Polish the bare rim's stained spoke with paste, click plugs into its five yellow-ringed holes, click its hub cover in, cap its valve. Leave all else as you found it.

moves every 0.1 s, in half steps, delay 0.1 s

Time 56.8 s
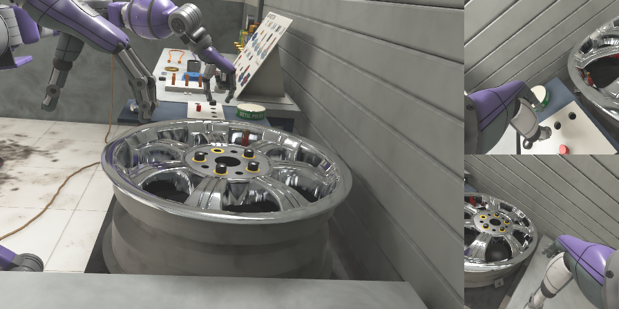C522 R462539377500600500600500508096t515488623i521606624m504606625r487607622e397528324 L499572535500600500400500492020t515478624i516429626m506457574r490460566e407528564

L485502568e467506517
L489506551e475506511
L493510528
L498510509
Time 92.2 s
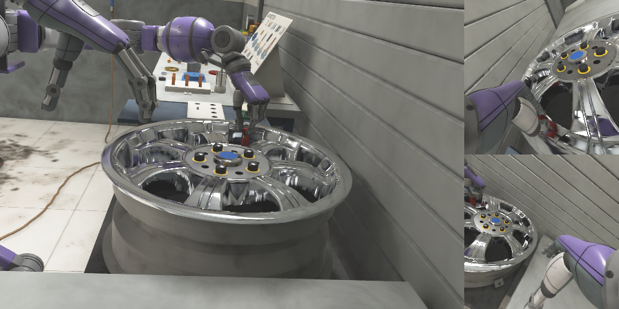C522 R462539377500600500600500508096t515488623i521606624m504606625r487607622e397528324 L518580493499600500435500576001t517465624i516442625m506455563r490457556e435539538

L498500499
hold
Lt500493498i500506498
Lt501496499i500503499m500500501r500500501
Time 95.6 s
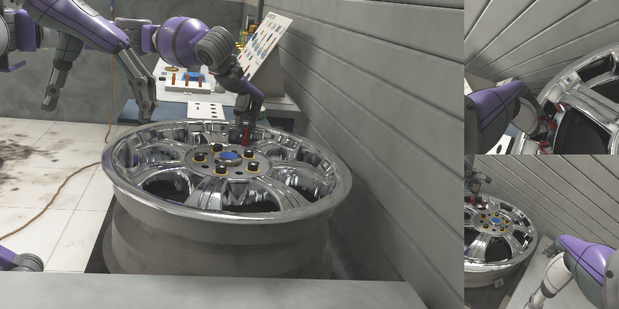C522 R462539377500600500600500508096t515488623i521606624m504606625r487607622e397528324 L518580494500600500422500437002t515467624i516442626m507457574r490460566e441536528

Lt501489497i501508497m500500497r500500497
Lm500500497r500500497
Lm500500497r500500497
L500500500500530500500t502489497m500500497e485496527
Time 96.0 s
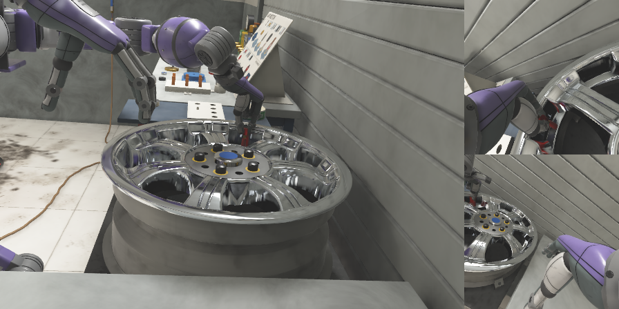C522 R462539377500600500600500508096t515488623i521606624m504606625r487607622e397528324 L518580494500600500422500437001t515466624i516443625m507457570r490460562e441536528

L501500498499578502500i501508497m500500497r500499497
L500500500499612502500i501509497m500500497
L500500500498620499500t501488496i502510496m500500497r500499497e463508563
L501500498498616499500t501487496i502512496m500500497r500499498
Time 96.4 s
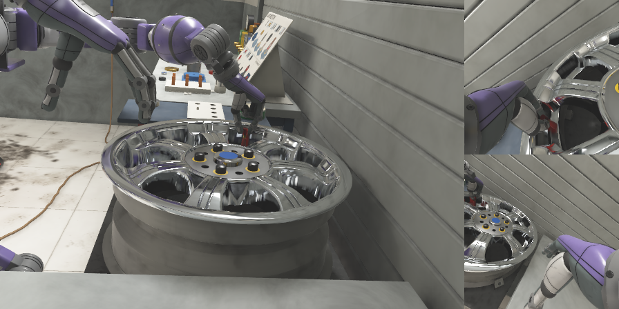C522 R462539377500600500600500508096t515488623i521606624m504606625r487607622e397528324 L518580494499600501401499488000t516465624i516442625m507457566r490459558e436537537

L501500498498606499500m500499498e486506520
L501500498497600500500m500499498r500499499
L500498500497598500500
L500500497498602499500
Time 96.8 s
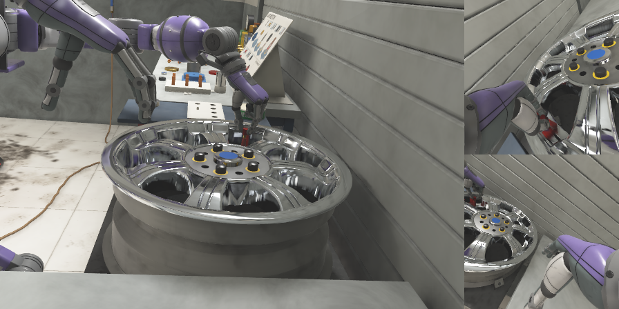C522 R462539377500600500600500508096t515488623i521606624m504606625r487607622e397528324 L518580494499600500418499558001t516464624i516442625m507456563r490457556e433538541

L500500497498588499500
L498500496498550499500
L497500497500518500500
L498500499
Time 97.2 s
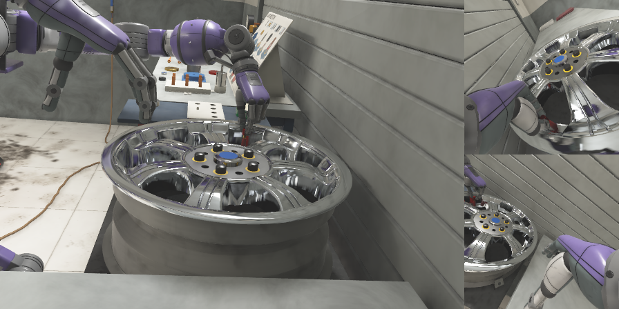C522 R462539377500600500600500508096t515488623i521606624m504606625r487607622e397528324 L518580493500600499455501589001t516465624i516443625m507456563r490457556e439540532

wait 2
L498498499t500492498i501507498
Lt500499500i500501500
L500498500t500501500i500499500
L500498500501492498500t500501500i500499500
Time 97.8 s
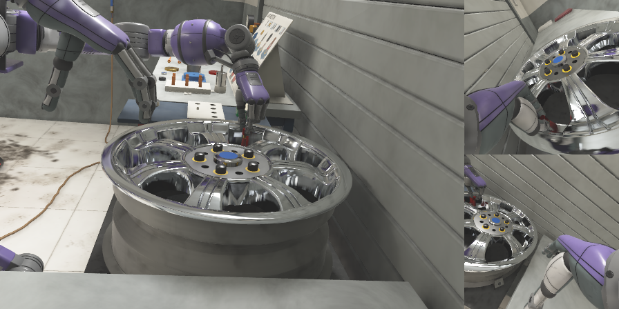C522 R462539377500600500600500508096t515488623i521606624m504606625r487607622e397528324 L518580493500600499455501589002t515466625i516442625m507456563r490457556e439540532

L502500501503460500500t501501500i500498500
L500502503502424501500t501502500i500497500e463490560
L499500502500404500500
L498500499498402499500m500500502r500501502
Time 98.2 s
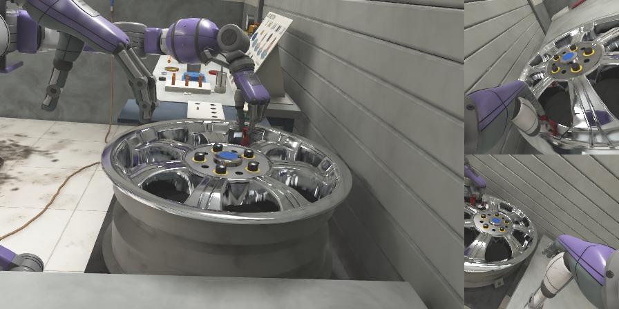C522 R462539377500600500600500508096t515488623i521606624m504606625r487607622e397528324 L518580494499600501433499574005t516468625i516440625m507456563r490457556e435540538

L500500497498404499500t499501500i499499500m500500504r500501505e491508511
L500500500498394499500i499499500m500501504r500501505
L502500501500386500500m499501507r500501506
L502498501500378500500m499500505r500501505
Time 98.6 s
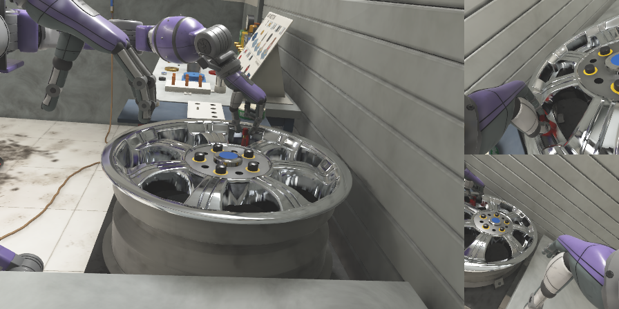C522 R462539377500600500600500508096t515488623i521606624m504606625r487607622e397528324 L517580494500600500401500514008t515469625i515438625m507456566r490458560e433539541

L502500501500380500500m500499504r500501504
L500498500501412498500m500500502
L500498500503458500500m500500502
Li500499500m500500502
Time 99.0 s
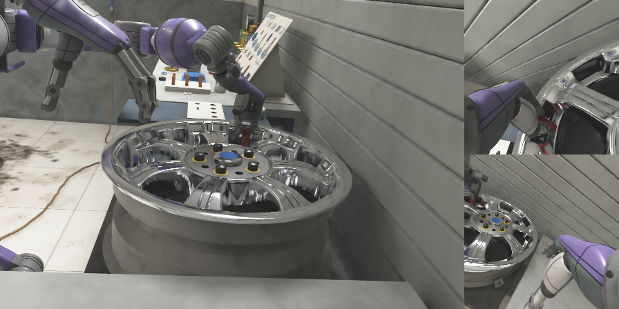C522 R462539377500600500600500508096t515488623i521606624m504606625r487607622e397528324 L518580493501600499419500441008t515470625i515438625m507456572r490460566e440538529

Lm500500502
Lt500497499i500500501
Lt500493500i500503501
L500504500t500494500i500504500
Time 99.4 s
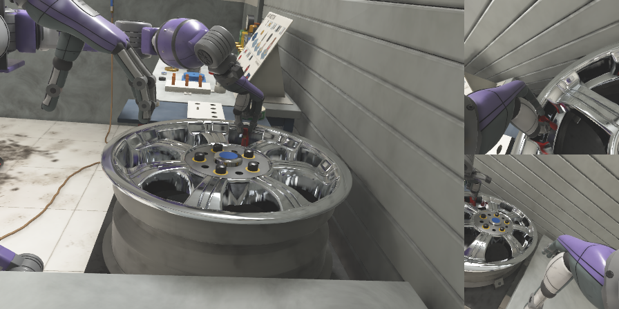C522 R462539377500600500600500508096t515488623i521606624m504606625r487607622e397528324 L518579494500600500422501438006t515469625i516439625m506457574r490460566e441538528

Lt500499499i500503499
Lt501495498i501505498m500500499r500500499
Lt501490496i502510496m500500497r500500497
L500500500500502500500t501487496i502512496
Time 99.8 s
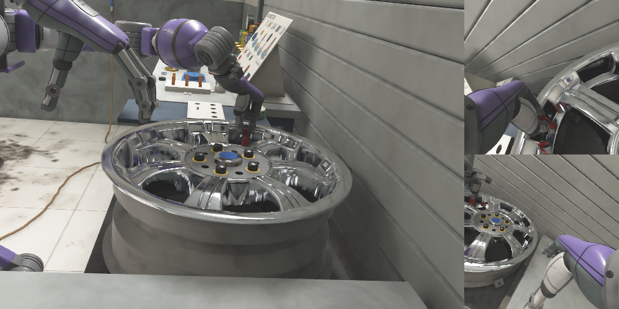C522 R462539377500600500600500508096t515488623i521606624m504606625r487607622e397528324 L518580494500600500422500437002t515467624i516442625m506457574r490460566e441538528

L500500500499540502500m500500497r500500497
L500500500499588502500m500500497r500500497
L500500500498616499500m500500497e454510577
L500500500498620499500m500500497r500500497
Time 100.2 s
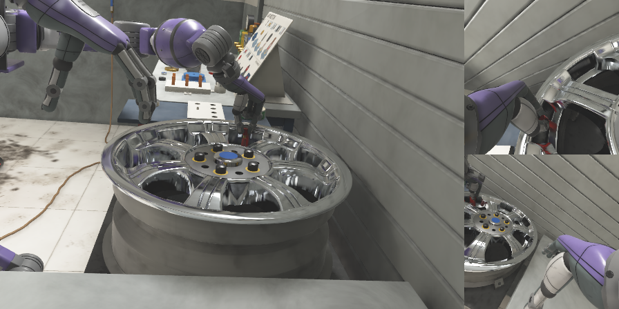C522 R462539377500600500600500508096t515488623i521606624m504606625r487607622e397528324 L518580494499600500407499462001t515465624i516443625m507456570r490460561e438539534

L500500500500616500500m500500497e475500536
L500500500498606499500m500500497r500499497
L500500500497602500500
L500500500499600502500m500500497
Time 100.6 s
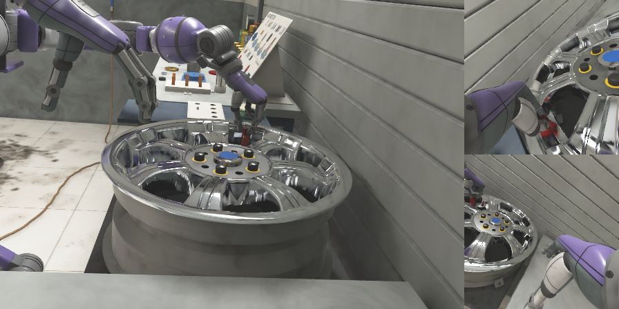C522 R462539377500600500600500508096t515488623i521606624m504606625r487607622e397528324 L518580494500600501409499541001t515465624i516443625m507456566r490459558e432540542

L500500497500600500500i502512495r500499499
L500500497498572499500
L498500499498536499500m500499499r500499499
hold
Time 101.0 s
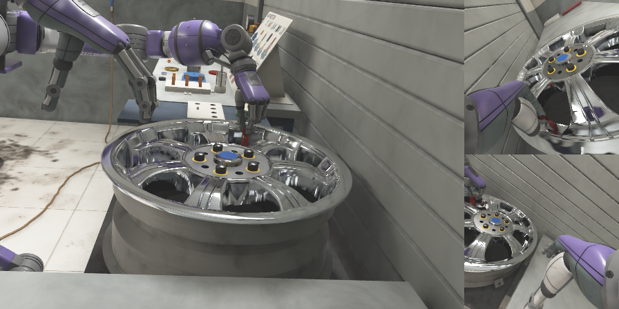C522 R462539377500600500600500508096t515488623i521606624m504606625r487607622e397528324 L518580493500600500451500587001t515465624i516443625m507456564r490458557e438542532

hold
L500498500t501489497i502510497r500499500
Lt501495499i501505499
Lt500501500i500499500r500501500
L500498500500494500500r500501500
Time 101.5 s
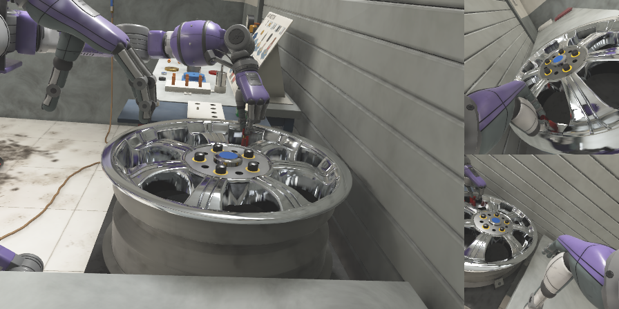C522 R462539377500600500600500508096t515488623i521606624m504606625r487607622e397528324 L518580493500600500455500589002t515465624i516442625m507455563r490457556e439542531

L500498500500460500500t500502500i500499500
L502500501502424501500i499498500e464494559
L499500502500404500500t500501500
L497500500498402499500e479494535
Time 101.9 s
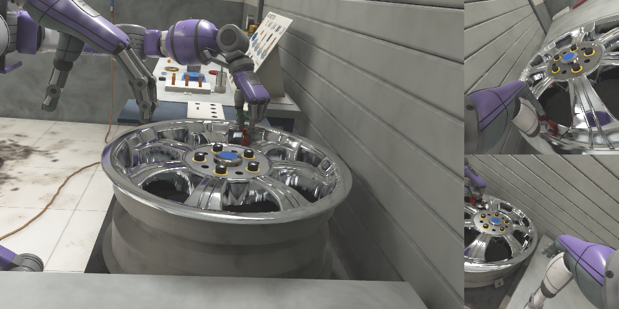C522 R462539377500600500600500508096t515488623i521606624m504606625r487607622e397528324 L518580493500600501433499574005t515468624i516440625m507455563r490458556e435541537

L498500499498398499500m500500501r500500501e491512511
L501500498500394500500m500500502
L503500500500388500500r500500501
L502500501500384500500m500500502r500501502
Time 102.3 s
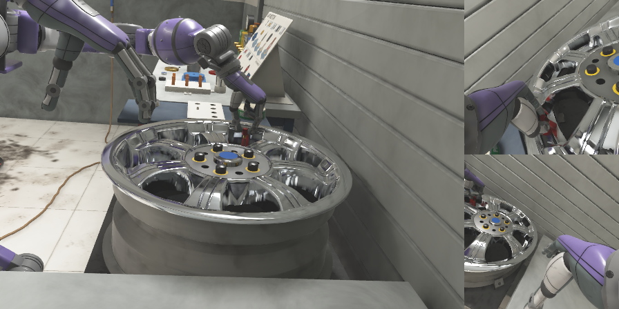C522 R462539377500600500600500508096t515488623i521606624m504606625r487607622e397528324 L518580494499600500401499512006t515468624i515439625m507455564r490458557e433542541

L502498501500380500500t500501500i500499500m500501505r500501505e542490425
L500498500501414498500m499500504r500501505
Li500499500m499501506r500501506
L499502504502490501500i500499500m500501505
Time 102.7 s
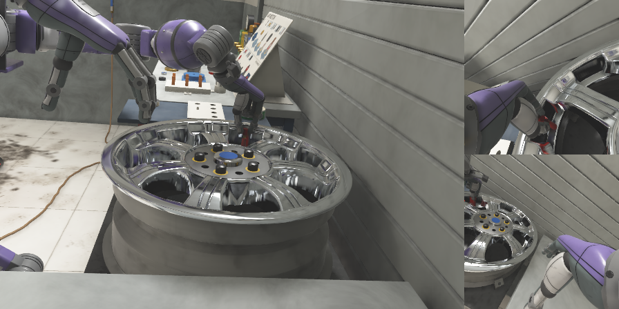C522 R462539377500600500600500508096t515488623i521606624m504606625r487607622e397528324 L518580493501600499420500441007t515469624i515438625m507456568r490459561e440540529

L500500503
Lm500500502r500500501
Lt500498500i499499501r500500501
Lt500495500i500503501
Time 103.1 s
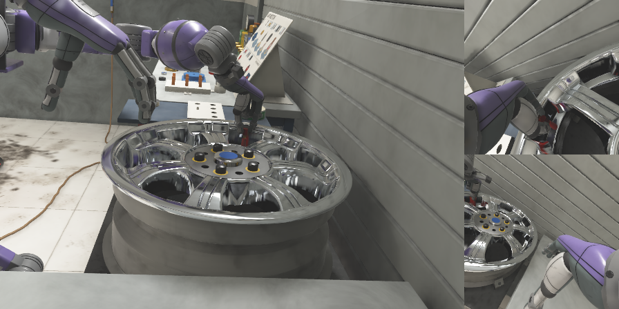C522 R462539377500600500600500508096t515488623i521606624m504606625r487607622e397528324 L518580494500600500422500437006t515469624i516439625m506457573r490460565e441540527

L500502500i500504500
Lt500499500
L500502500t501496498i501504498
Lt501491497i501509497m500500497r500500497
Lt501486496i502512496
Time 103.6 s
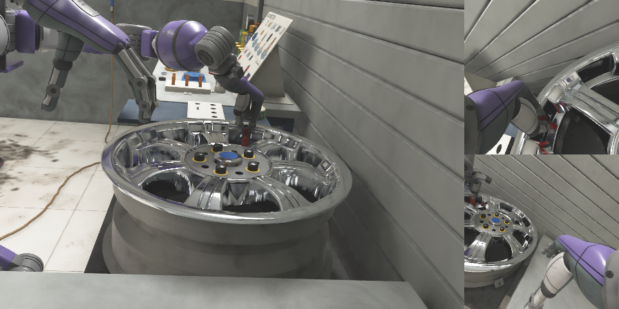C522 R462539377500600500600500508096t515488623i521606624m504606625r487607622e397528324 L518580494500600500422500437002t515466624i516442625m506457574r490460566e441540527

Lt501487496m500500497r500500497
L500500500500504500500t501487496m500500497r500500497
L500500500500540500500m500500497
L500500500500588500500m500500497r500500497e465504567
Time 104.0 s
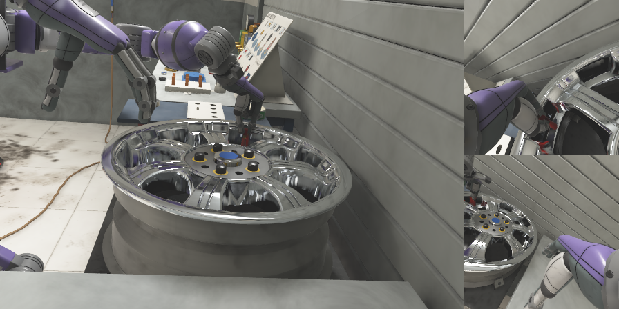C522 R462539377500600500600500508096t515488623i521606624m504606625r487607622e397528324 L518580494500600500420500440001t515465624i516443625m506456569r490460561e441540528

L500500500499616502500m500500497r500499497
L500500500499620502500e463504557
L501502498498614499500i502512495m500500497r500499498e475500536
L500500500498606499500
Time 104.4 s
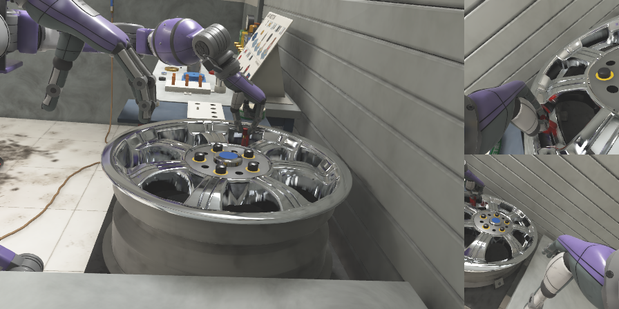C522 R462539377500600500600500508096t515488623i521606624m504606625r487607622e397528324 L518580494499600501401499514000t515465624i516443625m506456566r490459558e434541540

L500500500497602500500m500499497r500499498
L501500498497600500500
L500500497498600499500
L498500496498574499500
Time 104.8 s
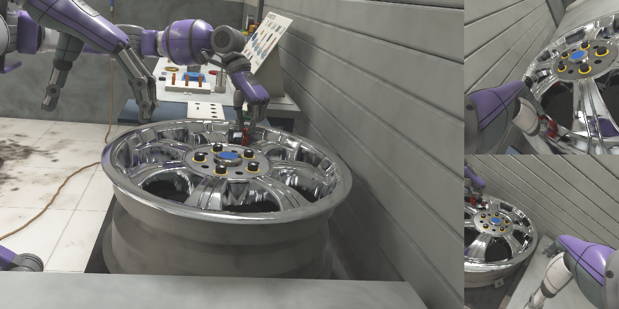C522 R462539377500600500600500508096t515488623i521606624m504606625r487607622e397528324 L518580494500600500435500576001t515465624i516442625m507455563r490458556e435543538

L498498499500534500500
L498498499
hold
L498500499500500500500t501489497i502511497r500499500
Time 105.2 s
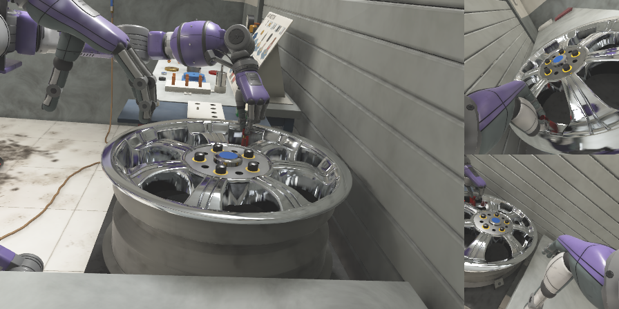C522 R462539377500600500600500508096t515488623i521606624m504606625r487607622e397528324 L518580493500600500455500589001t515465624i516443625m507455563r490458556e439542531

L500498500t501495499i501505499
Lt501500500i500500499r500501500
Lt500501500i499499500r500501500
Lt500501500i499498500
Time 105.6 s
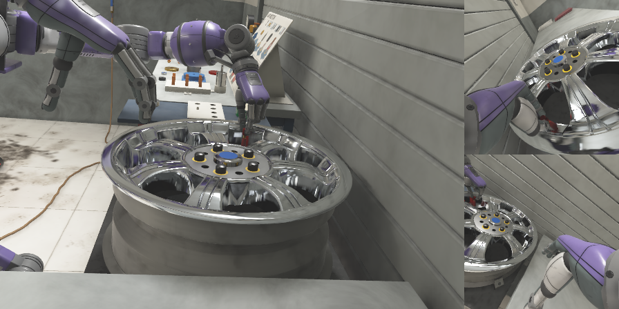C522 R462539377500600500600500508096t515488623i521606624m504606625r487607622e397528324 L518580493500600500455500589003t515466624i516441625m507455563r490458556e439542531

L500498500500472500500t500502500i500498500
L502500501502432501500e467500556
L500502503500408500500
L499500502500400500500m500500502r500501503
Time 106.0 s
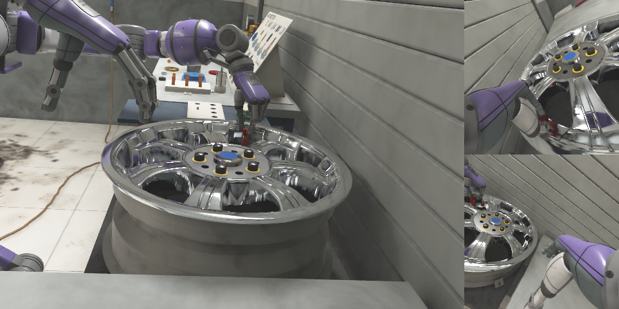C522 R462539377500600500600500508096t515488623i521606624m504606625r487607622e397528324 L518580494499600501430499572006t515468624i516439625m507455563r490458556e436542536

L498500499498400499500t500501500i499498500m500501507r500501505e487514515
L501500498498394499500r500501505
L502500501500386500500r500501506
L502498501500382500500m500499503
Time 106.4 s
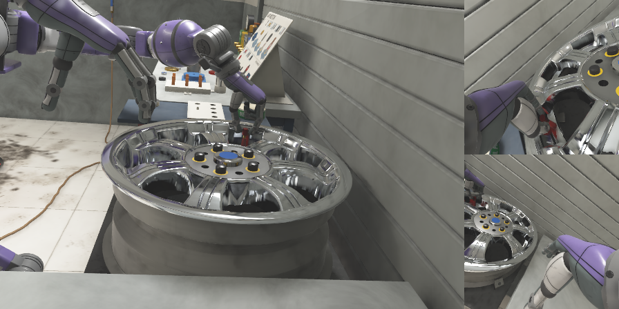C522 R462539377500600500600500508096t515488623i521606624m504606625r487607622e397528324 L518580494500600500400500507007t515469624i515437625m507457569r490459561e433544541

L500500500500376500500m500500502r500500504
L500500500501404498500m500500502e538488433
L500500500503450500500m500500502
Lm500500502
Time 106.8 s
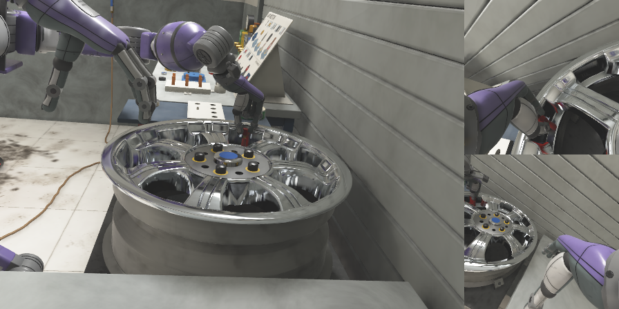C522 R462539377500600500600500508096t515488623i521606624m504606625r487607622e397528324 L518580493501600500420501439007t515469624i515438625m507456572r490460566e440542529

Li500498501m499500502
L499502502t500499500
Lt500495500i500502501
Li500504500m500500501
Lt500495500i500505500
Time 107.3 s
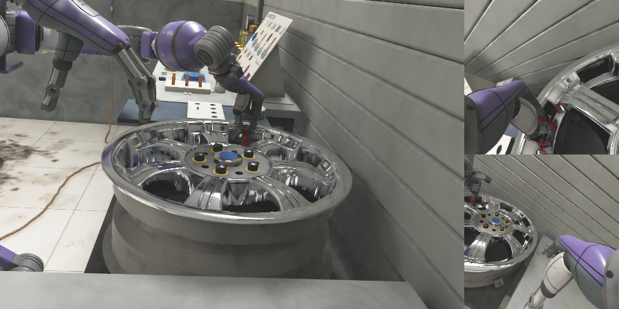C522 R462539377500600500600500508096t515488623i521606624m504606625r487607622e397528324 L518580494501600500422501438005t515468624i516439626m506456574r490460566e441541527

Lt500497499i500503499
Lt501492497i501506497m500500498r500500498
Lt501487495i502511495m500500497r500500497
Li502511496m500500497r500500497
Lt501487496m500500497r500500497
L500500500500530500500m500500497r500500497
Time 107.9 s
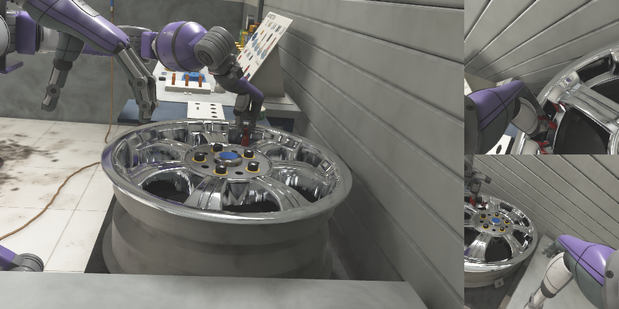C522 R462539377500600500600500508096t515488623i521606624m504606625r487607622e397528324 L518580494500600500422500438001t515465624i516443624m506456572r490459563e441541528

L501500498499578502500m500500497r500500497
L500500500499612502500m500500497r500500497
L500500500498620499500e463506560
L501500498498616499500m500500497r500499497e474496541
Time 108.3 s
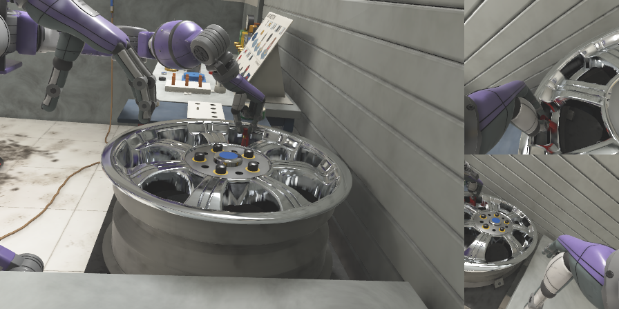C522 R462539377500600500600500508096t515488623i521606624m504606625r487607622e397528324 L518580494499600500402499479001t515465624i516442625m506456568r490459559e436543536

L501500498498610499500
L501500498497604500500m500500497
L501500498497600500500m500500497r500499499
L498500499500600500500
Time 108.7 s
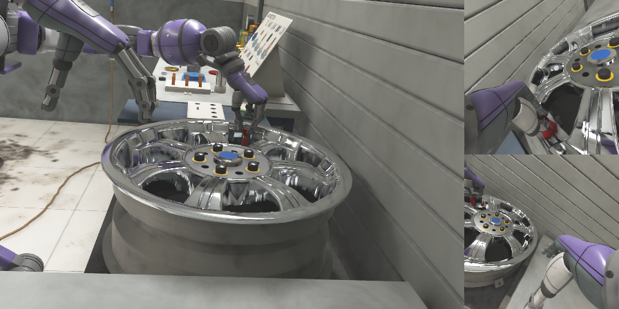C522 R462539377500600500600500508096t515488623i521606624m504606625r487607622e397528324 L518580494500600500415499553001t515465624i516442625m506456565r490458557e433543540

L497500497500578497500
L500500497498544499500
hold
hold
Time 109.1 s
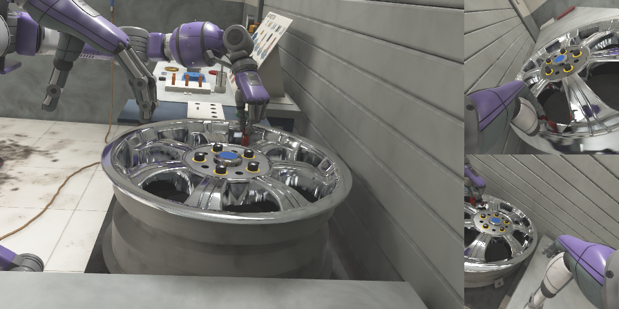C522 R462539377500600500600500508096t515488623i521606624m504606625r487607622e397528324 L518580493500600499454501589001t514465624i516442625m506456563r490458556e439543531

hold
L498498499t501494498i501506498
L500496500t500499500i500499500
Lt500501500
L500498500501494498500t500501500i500499500
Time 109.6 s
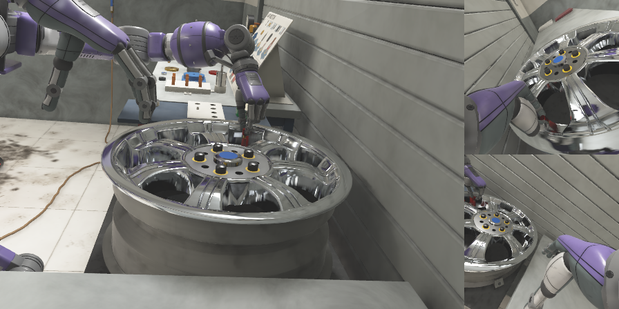C522 R462539377500600500600500508096t515488623i521606624m504606625r487607622e397528324 L518580493500600499455501589002t514466624i516442625m506456563r490458556e439543531

L500500500503460500500t500502500i499498500e479500537
L502502501502424501500
L499500502500404500500i500499500
L497502500498400499500t501501500i500499500m500501503r500501503e475502536
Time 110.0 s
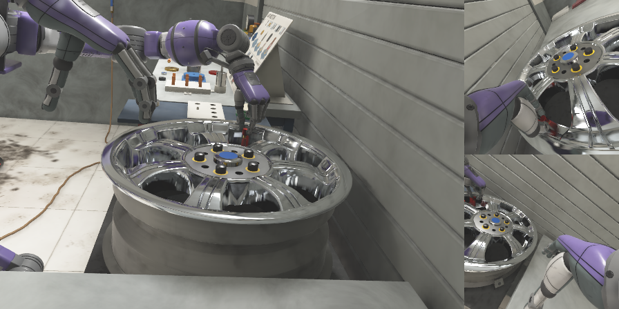C522 R462539377500600500600500508096t515488623i521606624m504606625r487607622e397528324 L518580493500600501433499574005t514468624i516440625m506456563r490458556e436543537

L500500500498398499500i500498500m500501507r500501505e491522508
L500500500498390499500r500501505
L503500500500384500500m500500504r500501505
L502498501500378500500m500499504r500501504
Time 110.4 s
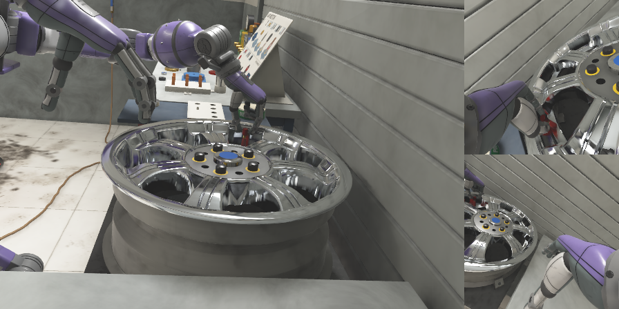C522 R462539377500600500600500508096t515488623i521606624m504606625r487607622e397528324 L518580494500600500401500511007t515469624i516438625m506457569r490459561e433546540

L500500500500378500500r500501504e543486424
L500498500501420498500m500500502
L500498500503464500500m500500502
L500502503502492501500i499499500
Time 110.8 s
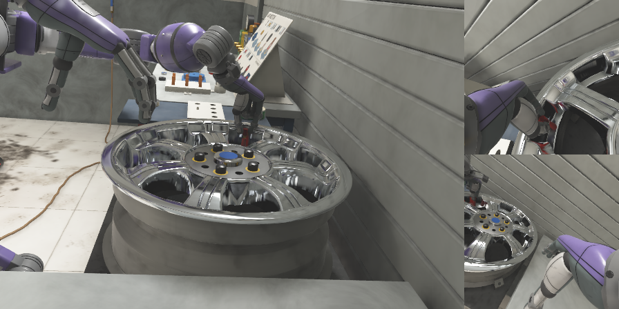C522 R462539377500600500600500508096t515488623i521606624m504606625r487607622e397528324 L518580493501600500420501440007t515469624i516438625m506457572r490460565e440544528

hold
L499502502t500498500i499500501
Lt500495500i500502501
Li500503500
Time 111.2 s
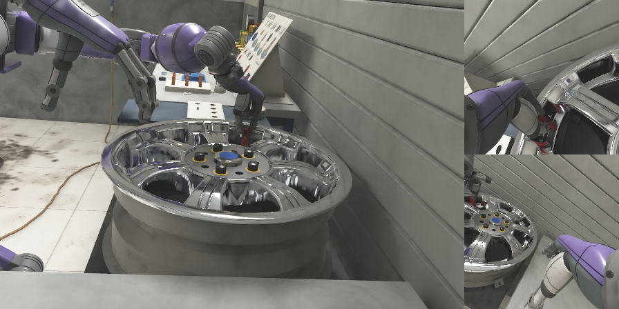C522 R462539377500600500600500508096t515488623i521606624m504606625r487607622e397528324 L518580494501600500422501437006t515469624i515438625m506457574r490460566e441544527

L500502500t500499500i500504500
Lt501496499i501504499
Lt501491497i501508497m500500497r500499498
Lt501486495i502512495r500500497
Li502511496m500500497r500500497
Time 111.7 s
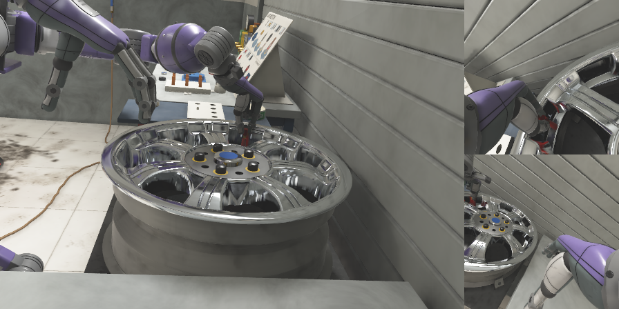C522 R462539377500600500600500508096t515488623i521606624m504606625r487607622e397528324 L518580494500600500422500437001t515466624i516443625m507456572r490460565e441544527

L500500500500506500500t501486496i502511496m500500497r500500497
L502500501499544502500t501487496m500500497r500500497
L503500500499590502500m500500497r500500497e466502566
L500500500500616500500m500500497r500500497
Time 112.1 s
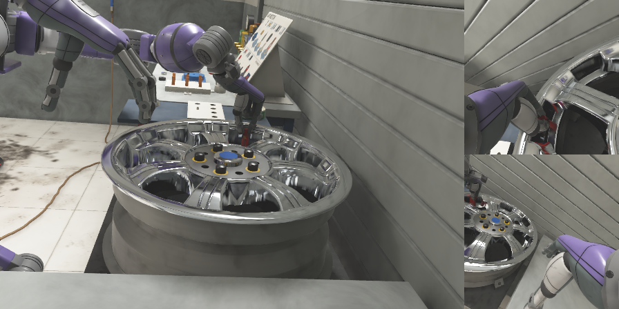C522 R462539377500600500600500508096t515488623i521606624m504606625r487607622e397528324 L518580494499600500411500454001t515465624i516443625m507456569r490460561e440544529

L500500500498622499500
L501500498497614500500m500500497r500499498e477498533
L501500498497608500500
L500498500498606499500
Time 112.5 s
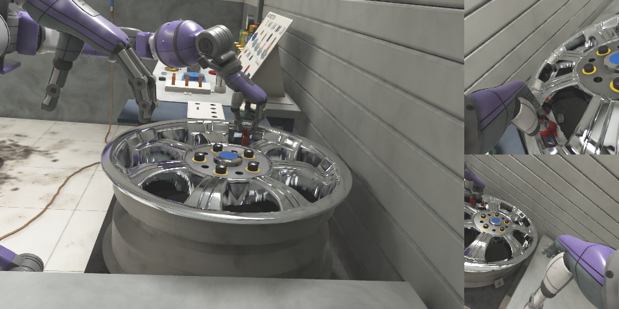C522 R462539377500600500600500508096t515488623i521606624m504606625r487607622e397528324 L518580494499600501406499534001t515465624i516443625m507456565r490459558e433545540

L498500499498606499500t502487496i502512496m500499498r500499499
L500500497498598499500
L500498497498566499500
Lr499499499
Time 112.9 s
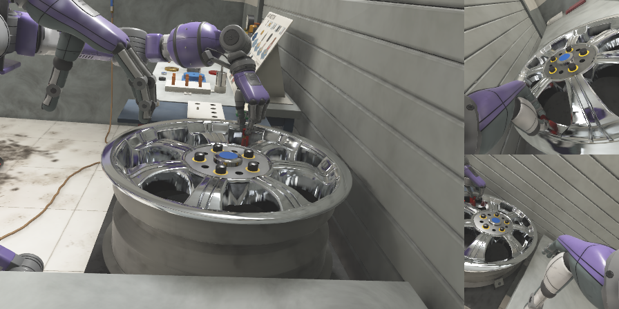C522 R462539377500600500600500508096t515488623i521606624m504606625r487607622e397528324 L518580493500600499450501587001t515465624i516443625m507455563r490458557e437545533

L498500499
hold
Lt501490497i501509497
L498498499t500497499i500503499
Lt500501500i500499500
L500498500i500499500
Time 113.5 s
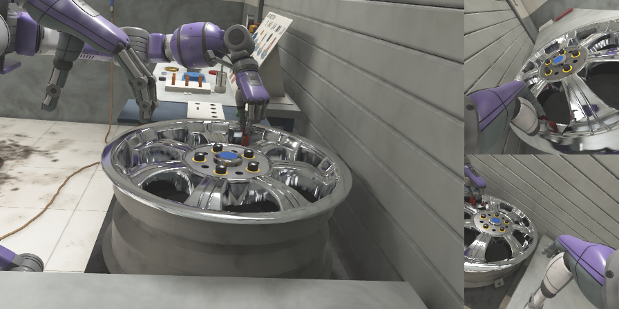C522 R462539377500600500600500508096t515488623i521606624m504606625r487607622e397528324 L518580493500600499455501589002t515466624i516443625m507455563r489457556e439544531

L500498500502494501500t501501500i500498500
L502500501502460501500t501502500i500498500
L500500503503420500500t501502500i500497500e464504561
L499502502500402500500i500498500
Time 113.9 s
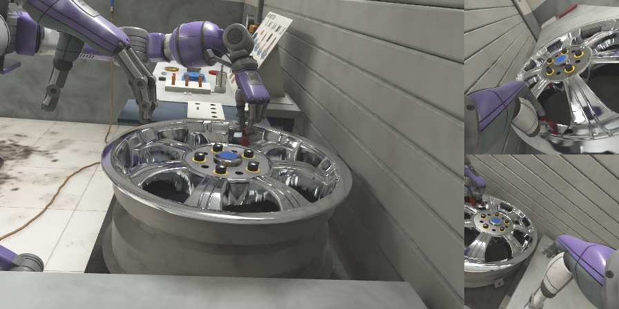C522 R462539377500600500600500508096t515488623i521606624m504606625r487607622e397528324 L518580493499600500445499584005t515468625i516440625m507455563r489457556e438544533

L500500500498400499500t500501500m500502503r501502504
L501500498498398499500i500499500m500502505r501501505
L500500500498390499500i499499500m500501507r500501505
L500498500498382499500i499499500r500501506
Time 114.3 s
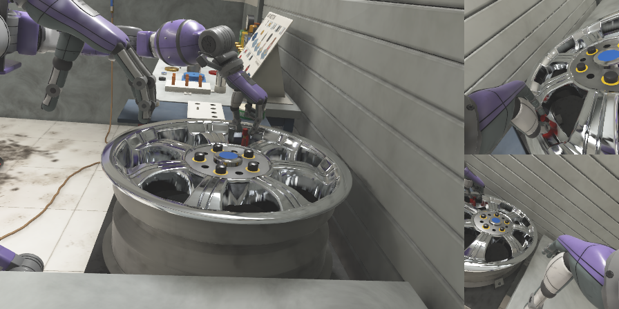C522 R462539377500600500600500508096t515488623i521606624m504606625r487607622e397528324 L518580494499600501404499529007t515469624i516438625m507457566r490459559e433544541

L502498501500378500500
L500498500500382500500m499500502r500501504
L500500500503424500500m499500502
L499500502503466500500m500500502
